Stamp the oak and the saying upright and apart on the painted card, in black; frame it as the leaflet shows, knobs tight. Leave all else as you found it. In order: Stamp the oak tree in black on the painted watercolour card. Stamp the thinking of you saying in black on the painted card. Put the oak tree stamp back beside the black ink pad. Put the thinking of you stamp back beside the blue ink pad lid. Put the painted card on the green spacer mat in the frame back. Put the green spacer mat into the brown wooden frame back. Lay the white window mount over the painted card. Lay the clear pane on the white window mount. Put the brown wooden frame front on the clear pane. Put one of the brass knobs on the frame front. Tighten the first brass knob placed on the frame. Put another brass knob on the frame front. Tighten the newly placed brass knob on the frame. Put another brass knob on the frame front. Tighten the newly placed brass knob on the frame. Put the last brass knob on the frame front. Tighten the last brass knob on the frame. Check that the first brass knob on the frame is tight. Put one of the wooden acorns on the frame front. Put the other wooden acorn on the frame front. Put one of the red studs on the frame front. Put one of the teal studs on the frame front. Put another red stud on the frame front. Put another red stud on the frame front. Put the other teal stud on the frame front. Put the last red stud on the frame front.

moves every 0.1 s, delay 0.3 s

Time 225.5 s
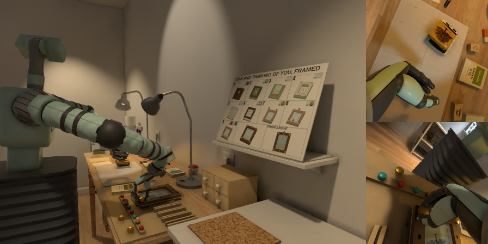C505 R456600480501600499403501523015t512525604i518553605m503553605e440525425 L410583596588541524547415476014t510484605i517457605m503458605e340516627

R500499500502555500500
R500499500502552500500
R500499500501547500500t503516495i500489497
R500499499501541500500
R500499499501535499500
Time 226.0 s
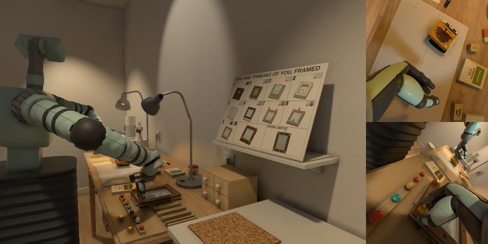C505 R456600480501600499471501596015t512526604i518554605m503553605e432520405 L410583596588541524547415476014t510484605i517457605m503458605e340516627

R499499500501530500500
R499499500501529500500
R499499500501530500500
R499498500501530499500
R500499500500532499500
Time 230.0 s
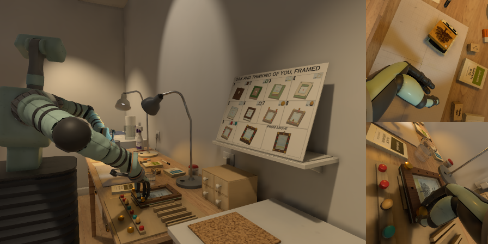C505 R457599481500600500542500591018t512522605i518553606m503552605e427521398 L410583596588541524547415476014t510484605i517457605m503458605e340516627

Ri499481492
Rm500491497
hold
R500498500500503500500
R499499500500517501500
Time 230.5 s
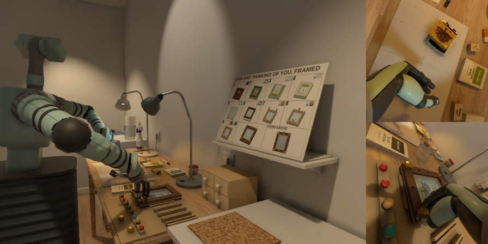C505 R456600481500600500542500591014t512524604i517551605m504551604e427521398 L410583596588541524547415476014t510484605i517457605m503458605e340516627

R499498500500532501500t504528488i500482493m501493497
R500498500500540500500
R500497500500539499500t506526490i499484494
R500497500499524499500t508525491i497487495
Rt509523492i497488495
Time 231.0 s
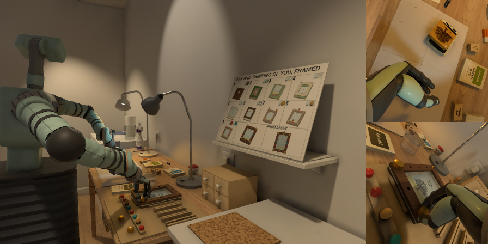C505 R456600481499600501575500566013t509525604i520550605m503551605e422531397 L410583596588541524547415476014t510484605i517457605m503458605e340516627

Rt510523492m500493497
R500498499500501500500t510522492i498488495
Rt511522492i498489495
hold
Rt507517495i499491497m500495498
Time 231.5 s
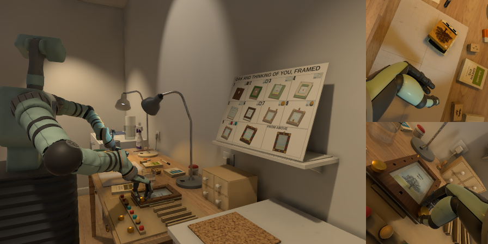C505 R456600481500600501587500549014t508524604i519550605m503552605e420536399 L410583596588541524547415476014t510484605i517457605m503458605e340516627

Rt502506499i500496500m500498500
R500497499t499500500i500500501m500501500
R500496499t499499500i500501500m500501500
R499495499500498500500t499499499i500501499m500502499
R499491499500490500500t500499499i500502499m500503500
R499488500500481500500t500496499i500506499m500506500
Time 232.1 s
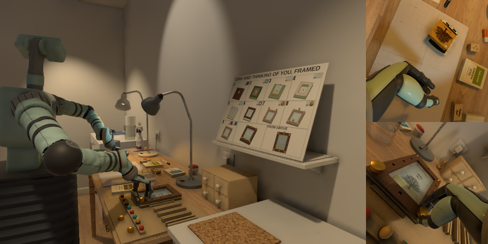C505 R457599481500600501587500549018t509522605i519552606m503553605e420536398 L410583596588541524547415476014t510484605i517457605m503458605e340516627

R499490500500475500500t502496500i499507500
R498494500500472500500t503497500m500504500
R498497500500470500500
R499498499500472500500
R500497499501484500500
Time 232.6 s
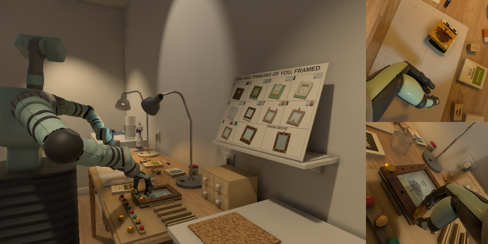C505 R456595481500600500564500577028t510518604i518559605m503559605e423525396 L410583596588541524547415476014t510484605i517457605m503458605e340516627

Rt501501500
R499499500500499501500
hold
R499499500500500500500
hold
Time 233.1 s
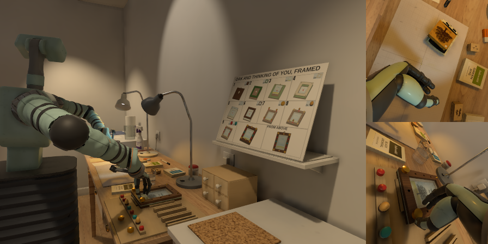C505 R457595481500600501542500591029t512518604i518560605m503560605e426519397 L410583596588541524547415476014t510484605i517457605m503458605e340516627

hold
R498505500t500501500i500498500m500498500
R498511500t500507500i500492500m500492500
R499510500500500499500t500506501i500493501m500495501
R500505500t501507499i500496499m501498499
Rt502517495i499492497m501497498
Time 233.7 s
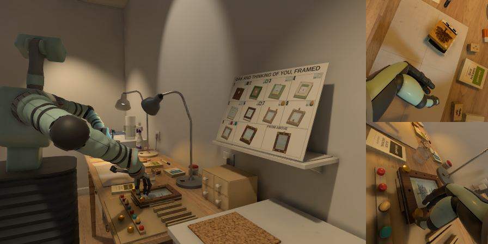C505 R456597481499600501542500591027t512519604i518559605m503559605e426521397 L410583596588541524547415476014t510484605i517457605m503458605e340516627

Rt503527489i499485493m501493496
R499499501t503527488i499485493
R500499501500500500500t503528488i499482493m500492497
R500498501
hold
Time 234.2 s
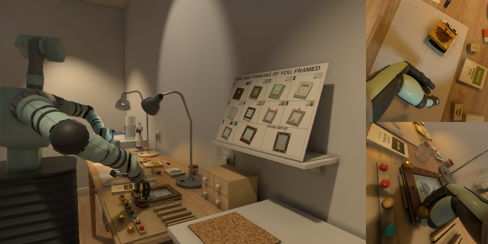C505 R456600480500600500542500591015t512525604i518553604m504553604e426522398 L410583596588541524547415476014t510484605i517457605m503458605e340516627

hold
R500498501500502500500
R500498501500513500500
R500498501500525500500
R500498501500531499500
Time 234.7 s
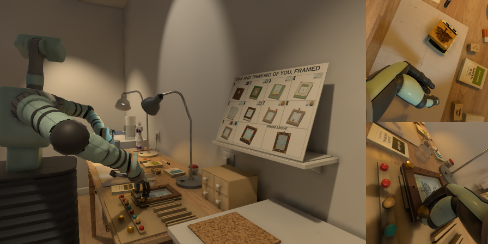C505 R456600481500600500543500590014t512525604i517553605m503552604e426523398 L410583596588541524547415476014t510484605i517457605m503458605e340516627

R501497500500531499500
R502497500500519499500t509527489i500485494m500491497
R501498500500507499500
hold
Rt510528488i499488495m501490496
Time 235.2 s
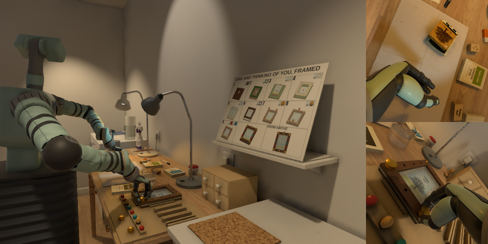C505 R456600481500600500579500562014t508525603i517550604m503554604e420534397 L410583596588541524547415476014t510484605i517457605m503458605e340516627

Rt508521492i498491496m501493497
R500497500t502508498i499497499m500497499
R499496500t500499500i500501500m499500500
Rt500499500m499501500
R500495500500498500500t500499500i500501500m500502500
R499490500500490500500t500499500i500502500m500503500
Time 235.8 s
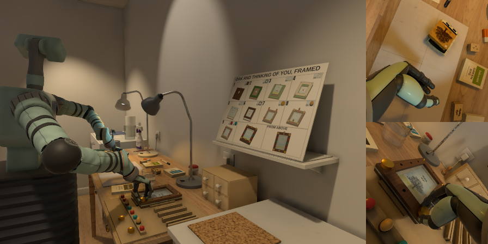C505 R457600481500600500580500561015t508524604i518551604m504554604e420534397 L410583596588541524547415476014t510484605i517457605m503458605e340516627

R498487499500480500500t501496500i500506500m500505500
R498491500500470500500t503496500i499506500
R499494500500466501500t504497501i499506501
R500495499500478500500
R501497499501492500500m501501501e506489503
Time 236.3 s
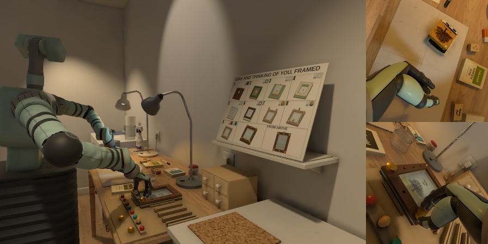C505 R456596481500600500564500577023t508520604i519555604m503558605e423526396 L410583596588541524547415476014t510484605i517457605m503458605e340516627

Rt501500500
hold
R498499500t501505500i500497500m500497500
R499505500t501506500i500495500m500492500
R500511500i500495500m500492500
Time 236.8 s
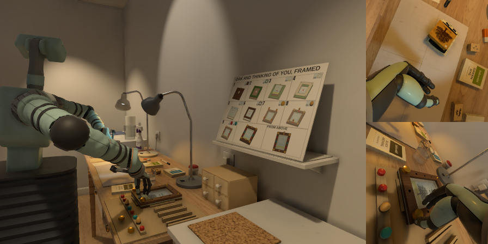C505 R457595481500600500541500591029t512518605i518560605m504561605e426519397 L410583596588541524547415476014t510484605i517457605m503458605e340516627

R500509500t500505500i500495500
R499505500t500500499i500495500m500495500
Rt500502499i500499499m500499499
Rt501514496i499494498m500496498
Rt502525491i499488495m500493496
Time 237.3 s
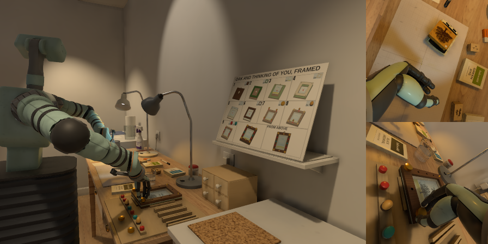C505 R457599481500600500541500591019t513522605i518554605m504553606e426522398 L410583596588541524547415476014t510484605i517457605m503458605e340516627

R499499500t503532487i499483493m500490496
R500499500
Rm501490496
Ri499484493
R500498501500502500500
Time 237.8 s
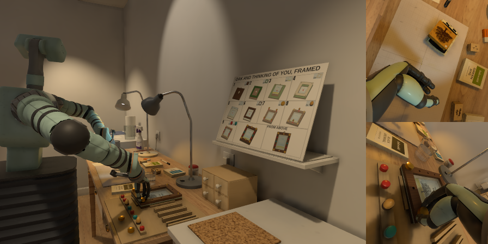C505 R457600481500600500542500591014t514524604i518551604m503551605e426522398 L410583596588541524547415476014t510484605i517457605m503458605e340516627

R500498501500513500500
R500498500499525500500
R500498500500531499500
R501497500500530499500t502526490i500487495
R501497499500519499500t503522492i500491497m500491496
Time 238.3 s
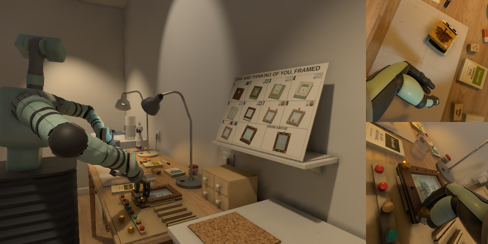C505 R457600481499600500559501581013t513525604i517550604m504552605e423527397 L410583596588541524547415476014t510484605i517457605m503458605e340516627

Rt505521492
R500498499500501500500t506523491i499490496m499489495
Rt506526490i499489495
Rt504521493i499491496m500491496
Rt501507498i500497499m501497499
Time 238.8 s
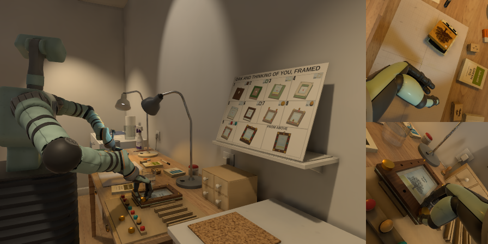C505 R457600481500600500580500561013t510525604i518549604m504553605e420534397 L410583596588541524547415476014t510484605i517457605m503458605e340516627

R499497499t500499500i500501500m501501500
Rt500499500i500502500m501502500
R499496500500498500500t501498500i500502500m501502500
R499491500500490500500t501498500i500502500m501502500
R499487500500481500500t501495500i500506501m500505500
R498490500500470501500t501496500i500506501
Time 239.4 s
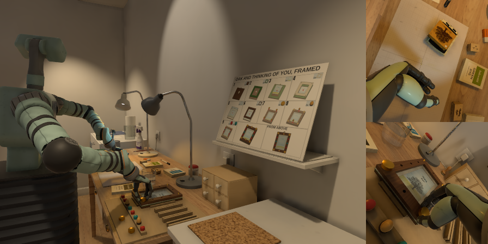C505 R457599481500600500579500562019t510522604i518552604m504555606e420534397 L410583596588541524547415476014t510484605i517457605m503458605e340516627

R498494500500465501500t502497500i499506501m499503500
R500495499501477500500t502500500
hold
Ri500501500
hold
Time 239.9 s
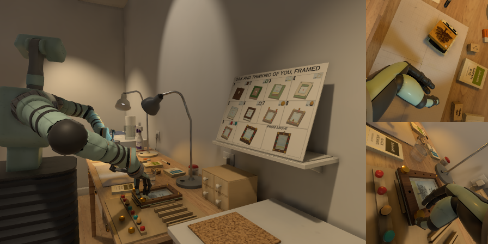C505 R457595481500600500542500591028t512518604i518559605m504560606e426520397 L410583596588541524547415476014t510484605i517457605m503458605e340516627

R499500500t500503500i500497500m500496500
R501506500t500508500i500495500m500494500
R501512499t500510500i500495500
R500510499t500504500i500494500m500494500
R500506499t500499500i500494500m500495500
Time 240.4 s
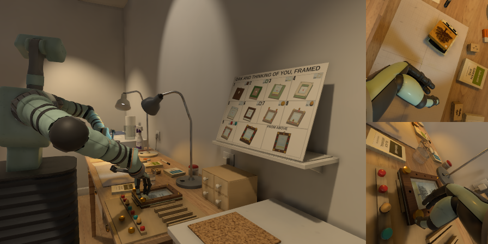C505 R457596481500600500541500591023t513521604i518557605m504557606e426521397 L410583596588541524547415476014t510484605i517457605m503458605e340516627

Rt500502499i500498499m500499499
Rt501509497i500497498m500498498
Rt501513497i500496498m500498499
Rt501514497i500495499m500497499
Ri500494499m500496499
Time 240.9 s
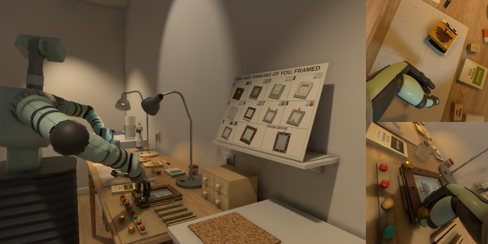C505 R458600480500600500542500591017t513522604i518552605m504552605e426523398 L410583596588541524547415476014t510484605i517457605m503458605e340516627

Rt500514496i499493498
Rt501515496i499492497
R499498501500502500500t501516495i499492497m500496498
R499498501499513500500t501517495i500491497m500495498
R499499501499525500500
R499498501500531499500t503519494i499490497
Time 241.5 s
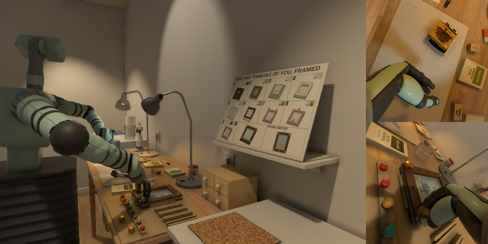C505 R457600480500600500542500591015t513523604i518552605m504551605e425523398 L410583596588541524547415476014t510484605i517457605m503458605e340516627

R500498500501530499500t505520494m500494498
R501498500501519499500t506521493i499490496m500493497
R501498500500507499500
Rt505523492i499489496m501492496
Rt505524491m501492496
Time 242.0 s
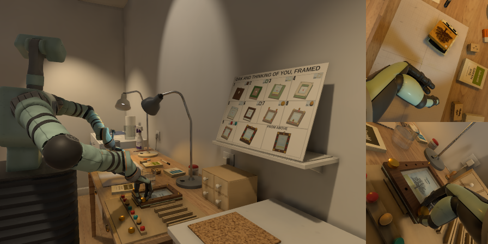C505 R457600481499600500577501563014t511524604i518551605m503552605e420534397 L410583596588541524547415476014t510484605i517457605m503458605e340516627

Rt503519494i499492497m500494497
R500497500t501506498i500497499m500498499
Rt500499500i501500500m499500500
R500496500t500499500i500501500m500501500
R499494499500499500500t500499500i500502500m500502500
R499490499500491500500t500499500i500503500m500503500
R498488500500480500500t500496500i500506500m500507500
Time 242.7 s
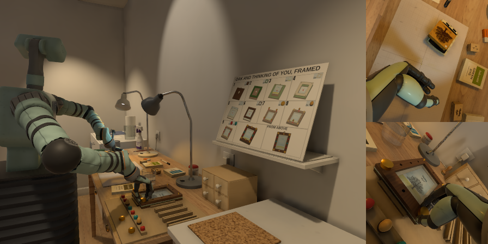C505 R458600481500600500579500561018t512521605i518551605m503552605e420535397 L410583596588541524547415476014t510484605i517457605m503458605e340516627

R498490500500469500500t501496500i500507500
R499494500500465500500t501498500i500505500
R500496500500478500500
R500497499i500501500
hold
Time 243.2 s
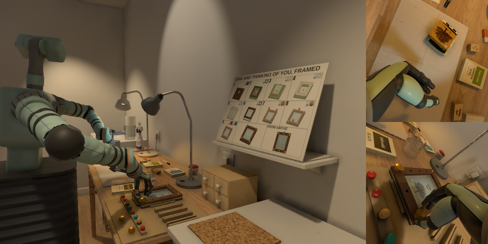C505 R457596481500600499547500588029t512518605i518559605m503560605e425522397 L410583596588541524547415476014t510484605i517457605m503458605e340516627

R499498500
R499499500t500504500i500498500m500497500
R499505500501499500500t500506500i500493500m500492500
R500511500t500506500i500490500m500490500
R500509500t500505500i500496500m500495500
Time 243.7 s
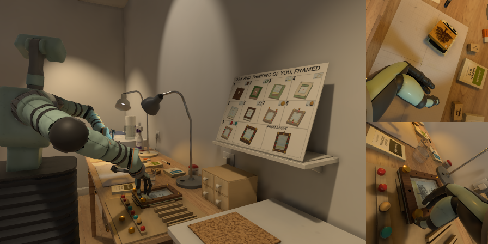C505 R457595480500600499542500591028t512519605i518559605m503560605e426520397 L410583596588541524547415476014t510484605i517457605m503458605e340516627

R499505500t500501500i500496500m500496500
Rt501508498i499498499m500499499
Rt502520494i499490497m501495498
Rt503530488i499484493m501492496
Rt503531487i499483493m501491496
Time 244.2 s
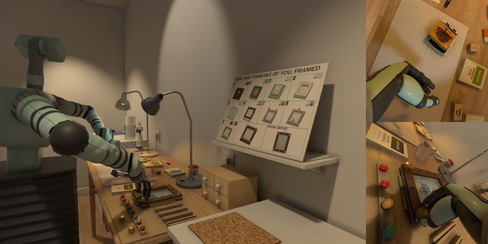C505 R458599481500600500541500591018t513521605i518552605m503551605e425523398 L410583596588541524547415476014t510484605i517457605m503458605e340516627

Rt503531487i499482493m500490496
hold
hold
R500498501500503500500t503528488i495487494
R499498501500514500500t502525490i494490495m501492497
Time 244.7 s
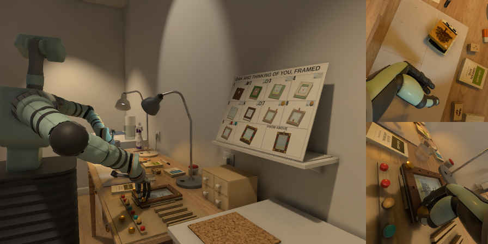C505 R457600480500600500541500591012t513524604i522548605m503550605e425523398 L410583596588541524547415476014t510484605i517457605m503458605e340516627

R500498501500525500500t502523491i495491495m501493497
R501498501500530500500t504521493i497491496m501493497
R501497500500530499500t505520493
R501497500501519499500t505519494i498491497
R501497500501507499500
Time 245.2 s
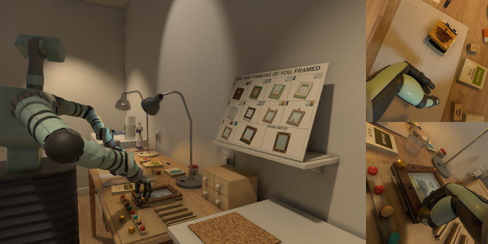C505 R457600481499600500567501574013t511524604i519549604m503551605e421531397 L410583596588541524547415476014t510484605i517457605m503458605e340516627

Rt507520493
hold
Rt506515495i499493497m501494497
Rt502505499i499498499m500498499
R501497500t500499500i500501500m500501500
R501496500t500499500
R500494500500499500500t501499500i500502500m500502500
